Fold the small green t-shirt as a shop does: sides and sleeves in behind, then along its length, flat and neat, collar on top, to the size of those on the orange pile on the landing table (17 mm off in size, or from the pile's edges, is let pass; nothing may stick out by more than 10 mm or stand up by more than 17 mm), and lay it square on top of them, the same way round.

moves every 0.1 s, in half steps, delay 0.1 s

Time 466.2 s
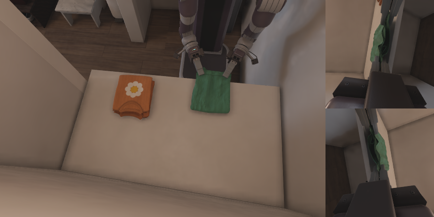C570 R528722368531528409496405469007e511637415 L555721365447528420504595531008e583639397

R500488500511500499500 L498488499511500499500
R500488500513500497500 L500488497511500499500
R500488497514500499500 L501488498513500497500
R500488497514500499500 L500488500514500499500
R498488499514500499500 L498486499514500499500
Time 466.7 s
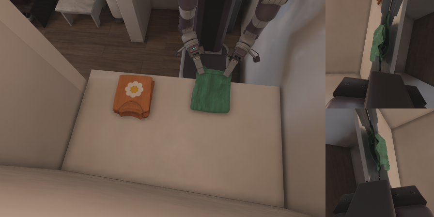C570 R528718368531537413494409459007e511630415 L555718364447537423505591540008e583631396

R500488500514500499500 L500486497514500499500
R501486498514500499500 L500486497514500499500
R500486497515500497500 L500488497514500499500
R498486496515498497500 L500486497514500499500
R500486497515498497500 L500486497515500497500
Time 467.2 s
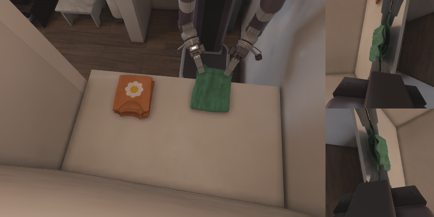C570 R528715367532548418493415447007e510619414 L555715364448547429506585552008e583621396

R500486497514500499500 L500486497515500497500
R500484497514500499500 L499484494515502497500
R501484496517500498500 L499484494515502497500
R500484497517500498500 L500482497517500498500
R498482496515500497500 L500482497517500498500
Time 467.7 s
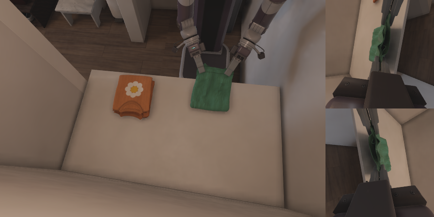C570 R528710366533558426491424436007e508609415 L555710362449558437509577563008e584609396

R498482496517500498500 L498482496515500497500
R499484494517500498500 L499484494515500497500
R499484494517500498500 L499482494517500498500
R501482496515500497500 L499482494517500498500
R501482496515498497500 L499482494517500498500
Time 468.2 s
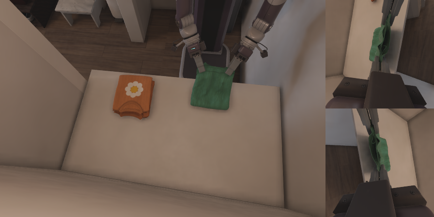C570 R528705364534568435490434426007e507600416 L554705361450568446510566574008e585599398

R499482494518498497500 L499482494517500498500
R498482493517500498500 L499482494515500497500
R499482494517500498500 L499482494515500497500
R501482496517500498500 L499482494517500498500
R499482494517500498500 L499482494517500498500
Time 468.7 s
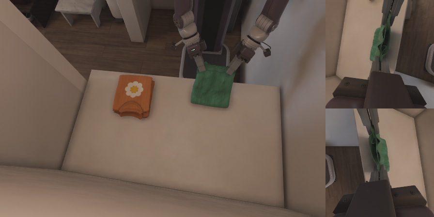C570 R528700362536577448489448415007e506590416 L554699359452577458511553584007e587589400

R499484494515500497500 L499484494517500498500
R499484494515500497500 L499484494517500498500
R499484494517500498500 L499484494515500497500
R499484494517500498500 L498482493514500499500
R499484494515500497500 L498484493514500499500
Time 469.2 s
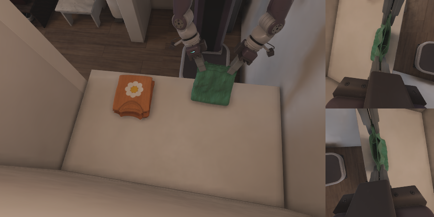C570 R527695360537583458488460409007e505585414 L554695357453583469512541591007e587584400

R499484494515500497500 L499484494517500498500
R499482494515500497500 L499482494517500498500
R499482494515498497500 L499482494514500499500
R498482496515498497500 L499482494514500499500
R500482497515500497500 L498480496514500499500
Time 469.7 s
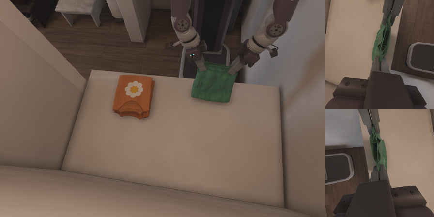C570 R527690358540587470488473405007e504581411 L554690355455587481512528595007e587580399

R501480496517500498500 L498480496514500499500
R499480494516500500500 L499478494516500500500
R497478495514500499500 L501478493517500498500
R498478496514500499500 L501478496515500497500
R498478496514500499500 L500478497513500497500
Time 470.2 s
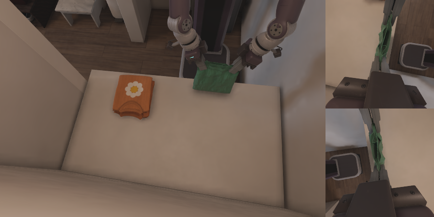C570 R527684356541590482487486402007e504579411 L553684353456590493513514598007e588579399

R498480499511500499500 L498478499510500498500
R500478500508500499500 L500478500508500499500
R500478500507500498500 L500478500507500501500
R500478503506500499500 L502480501506500499500
R499480502506500499500 L502480501506500499500
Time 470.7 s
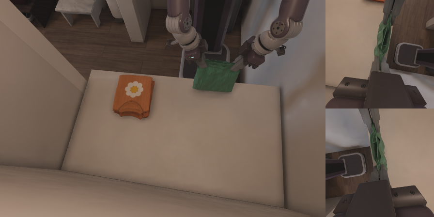C570 R527678355542590490487495401007e503579411 L553678352457590501513506599007e588578400

R500478500506500499500 L502478501506500499500
R499480502 L499480502
R500480503503500500500 L499482502503500500500
R500482503 L500482503503500500500
R502484501503500500500 L500482503503500500500
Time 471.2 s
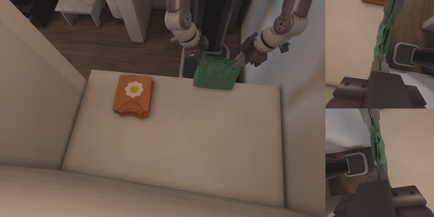C570 R526672355542591493487499401007e503577412 L553672352458591504513502599007e588576401

R500486503 L500484503
R500486503 L499486502
R500492503501500498500
hold
L502500501
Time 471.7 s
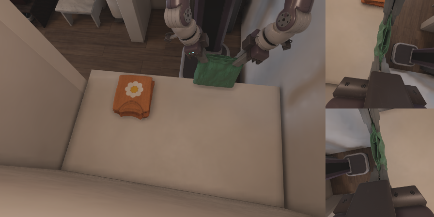C570 R527669355542590495487500401007e503576413 L553669352458591505513501599007e588575403

hold
R500500503
hold
L499500504
R499498504
hold
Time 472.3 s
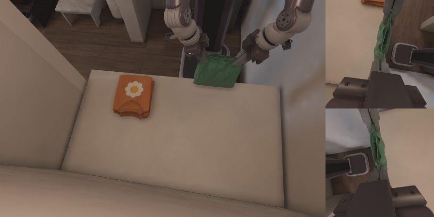C570 R527669355542590495487500401007e503576413 L553669352458591505513501599007e588575403

R500500503
hold
hold
hold
hold
hold
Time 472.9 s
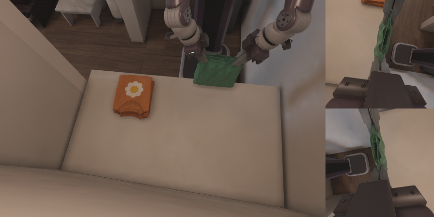C570 R526669355542590495487500401007e503575414 L553669352458591505513501599007e588575403

hold
hold
hold
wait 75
B500494500
B500484500
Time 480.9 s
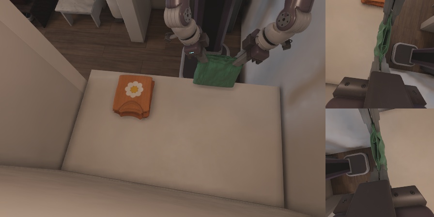C570 R526669355542591495487500401007e502575414 L553669352458591505513501599007e588575403

B500473500
B500462500
L495500503 B500453501
B500445501
B500439501
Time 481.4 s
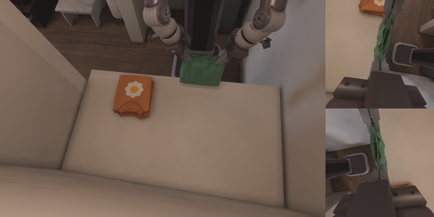C570 R508669358542590495487500401007e487575416 L535669354458591505513501599007e573575405

B500435500
B500434500
B500434500
B500436501
B500439501
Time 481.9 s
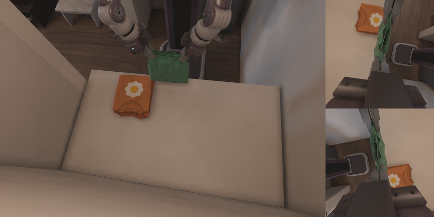C570 R473669362542590495487500401007e453575420 L500669359458591505513501599007e538575409

B500445500
B500453500
B500462500
B500472501
B500484500
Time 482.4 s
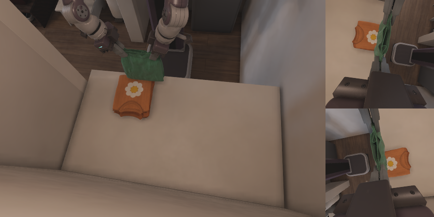C570 R447669365543590495488500401007e426575423 L473669362458591504512501599007e512575413

hold
hold
hold
hold
hold
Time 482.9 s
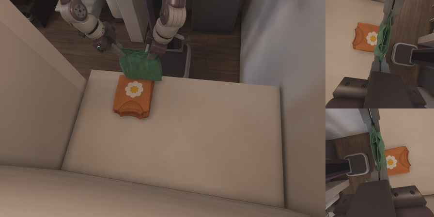C570 R446669365542590495488500401007e422575424 L472669362458591504512501599007e508575413

hold
hold
hold
hold
hold
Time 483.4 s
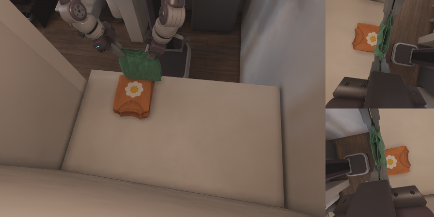C570 R445669365542590495487500401007e422575424 L472669362458591504512501599007e508575413

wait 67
L503500503
R505500504 L503500505 B501500500
R503500505 B502500500
R504498508 L504500508 B503500500
R502498510 L504500508 B504500500
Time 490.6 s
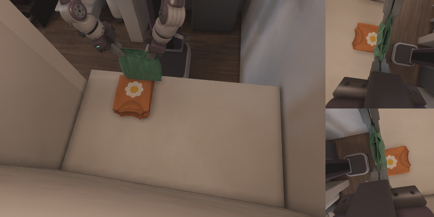C570 R445669366542590495487500401007e422575424 L472669363458591504512501599007e508575413

R504498511 L504500511 B505500500
R504500514 L504500514 B506500500
R504500517 L504500517 B507500500
R503500518 L505498519 B508500500
R505500519 L505500519 B509500500
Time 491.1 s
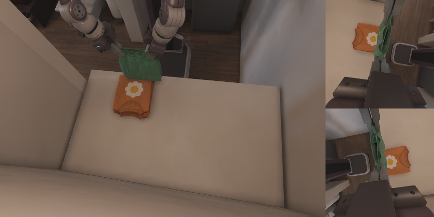C570 R445669366543590495487500401007e422574423 L472669362458591504512501599007e507573412

R505500522 L504500521 B510500500
R505498522 L505500522 B511500500
R507498524 L505500525 B512500500
R507500526 L505498525 B512500500
R506500528 L506500528 B513500500
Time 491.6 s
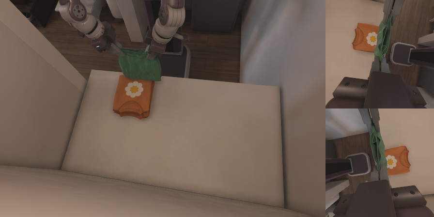C570 R445669366542590495487500401007e422571420 L472669362458591504512501599007e507570410

R504500529 L506500531 B514500500
R506498528 L506500531 B514500500
R506500531 L506500528 B514500500
R506500533 L507500532 B515500500
R506500533 L506498533 B516500500
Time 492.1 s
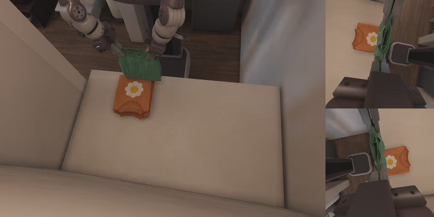C570 R445669366542590495487500401007e421568417 L472669362458591504512501599007e507567407

R506500533 L506500533 B517500500
R506498533 L506500533 B517500500
R508498535 L506500533 B517500500
R508500535 L506500536 B517500500
R506500536 L508500538 B517500500
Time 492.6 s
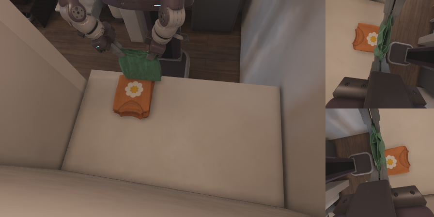C570 R445669365542590494487500401007e421564414 L472669362458591504512501599007e506564403

R506500536 L506500536 B517500500
R508498535 L505500535 B518500500
R508500535 L505500535 B518500500
R508500535 L508500535 B517500500
R506500533 L508500535 B517500500
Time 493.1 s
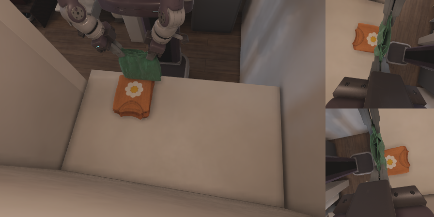C570 R445669365542590494487500401007e420561410 L472669362458591504512501599007e506561399

R506498536 L506500536 B517500500
R506500533 L506500533 B517500500
R506500533 L506500533 B516500500
R507500532 L506502533 B516500500
R507500532 L506500531 B515500500
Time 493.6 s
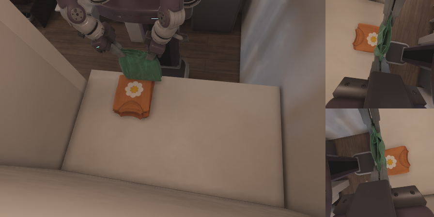C570 R445669365542590494487500401007e419559406 L472669362458591504512501599007e505558395

R506500531 L507500529 B515500500
R506500528 L507500529 B514500500
R506500528 L506500528 B513500500
R505498525 L504500527 B513500500
R505498525 L504502527 B512500500
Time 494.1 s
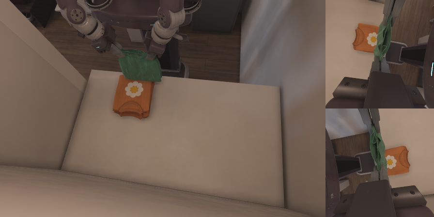C570 R445669365542590495487500401007e419557403 L472669362458591504512501599007e505557393

R505500522 L505502522 B511500500
R505502522 L506500521 B510500500
R506500521 L505500519 B510500500
R506500518 L505500519 B509500500
R503500515 L504500517 B508500500
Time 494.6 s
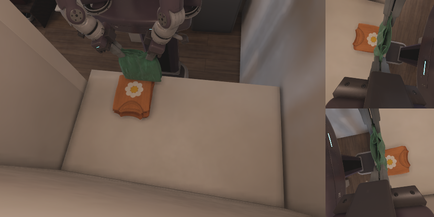C570 R445669365542590495487500401007e418556401 L472669362458591504512501599007e505556390

R504500514 L504500514 B507500500
R505500512 L503502513 B506500500
R504500511 L504502511 B505500500
R504500508 L504500508 B503500500
R503500505 L503500505 B502500500
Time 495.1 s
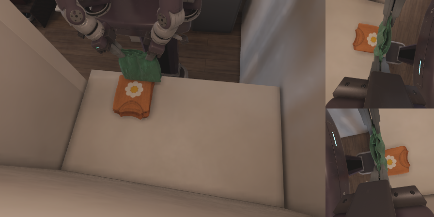C570 R445669365542590495487500401007e418556400 L472669362458591504512501599007e505555389

hold
B501500500
hold
R502500501
hold
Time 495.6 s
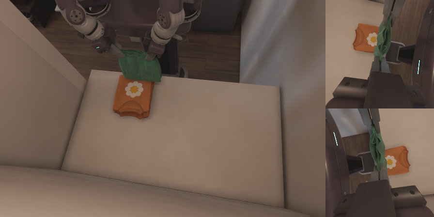C570 R445669365542590495487500401007e418556400 L472669362458591504512501599007e505555389

L503500503
hold
hold
hold
hold
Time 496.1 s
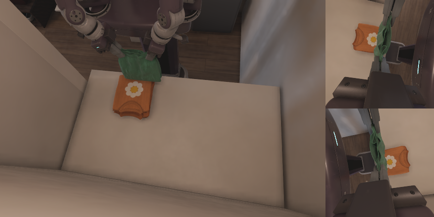C570 R445669365542590495487500401007e418556400 L472669362458591504512501599007e505555389

R499500504 L500500503503500500500
R495500506 L496502505
R492500506502500501500 L492502506503500500500
R492500506 L491502508e493502505
R491500508503500500500 L491500508502500501500e494502508
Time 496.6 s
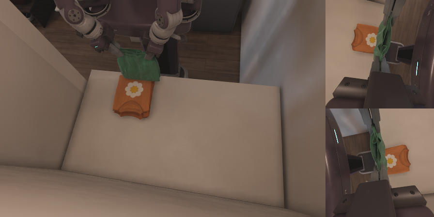C570 R443669366542591495487501401007e417556400 L470669363459591506512499599007e504555389

R490502510503500500500 L490502510504500501500e495504506
R488502508504500501500 L488502511e493504502
R490504510506500499500e497500497 L488504511504500501500e492504504
R490504510506500499500e494500495 L490504510504500501500e493504502
R490504510504500501500 L490504512506500499500
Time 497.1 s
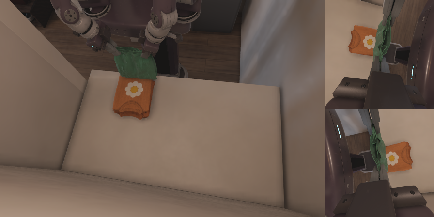C570 R440670368543590498487504401007e416556401 L467670365458591509512496599007e503556390

R490504510504500501500 L490504512506500499500
R490506510506500499500 L490506512
R490506510506500499500e494500492 L491506511504500501500e493506499
R491506511506500499500 L492506509506500499500
R494508511506500499500 L492508509506500499500
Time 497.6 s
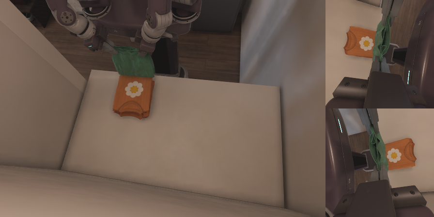C570 R436671371543590502487508401007e414557400 L463671368459590512512492599007e502557390

R494510508506500499500 L492510509506500499500
R494510508506500499500 L494510508507500501500
R495510506504500501500 L496510507
R498508506504500501500 L498508506504500501500
R498506506504500501500 L498506506
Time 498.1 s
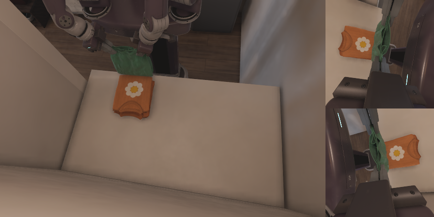C570 R434674373543590506487512402007e413558396 L461673370459590517512487598007e499559387

hold
hold
hold
L504502501
hold
R504500498
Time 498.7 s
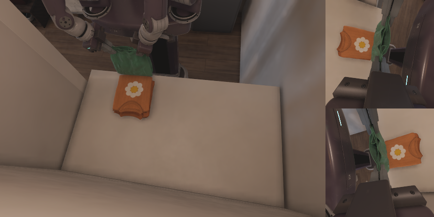C570 R434674373543590507487514402007e412558395 L461674371459590517512486598007e498559386

hold
R504500498
hold
hold
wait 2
R503504503501500498500 L502504501503500500500
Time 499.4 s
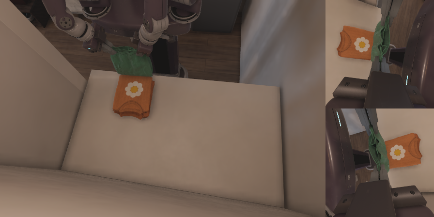C570 R434674373543590507487514402007e413558395 L461674371459590517512486598007e498559386

R503506505504498498500 L502506504504502498500
R502508504 L502508504504502498500
R502510504504500498500e495510491 L503508503503500500500e494510495
R502510504 L503510503504500501500
R503510503504500501500 L503512503
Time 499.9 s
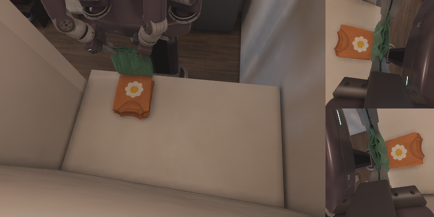C570 R434676374545589510488517402007e412560392 L461676372460589520513483598007e497561384

R504510501504500501500 L503512500503500500500
R503512500 L503514500503500500500
R501512498503500500500 L503512500503500500500
R503512497 L501510498503500500500
R501510496503500500500 L501510496503500500500
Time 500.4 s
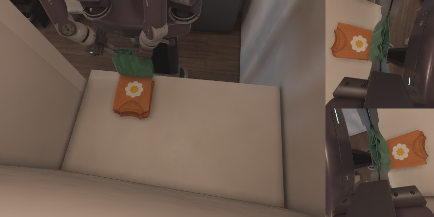C570 R434679373544589512488519403007e412562388 L461679372461589523513481597007e496563379

R501508493503500500500 L502508491503500500500
R502506488503500500500 L502508488503500500500
R501506486503500500500 L501508486503500500500
R500506484503500500500 L501506483503500500500
R500506482503500500500 L501506483503500500500
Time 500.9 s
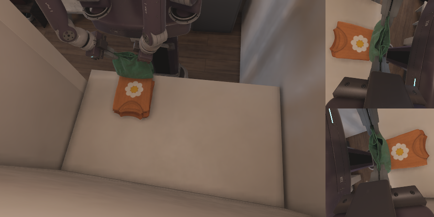C570 R434681371545588514488522403007e411564384 L460681369461589525513478597007e495565376

R501506483504500501500 L501506483503500500500
R501506483504500501500 L501508483503498500500
R500506484 L500508484504500501500
R500506484504502498500 L500508484506500499500
R500508484506502499500 L500508484
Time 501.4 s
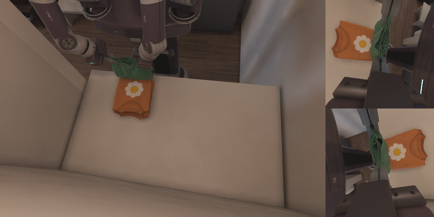C570 R433683366545588517489525404007e410567378 L460683364461588529513474596007e493568369

R500508484506500499500 L500508484506500499500
R500506484506500499500 L501508486506500499500
R500506484506500499500 L503508484506500499500
R501508483506500499500 L500508484506500499500
R501508486506500499500 L500508484506500499500
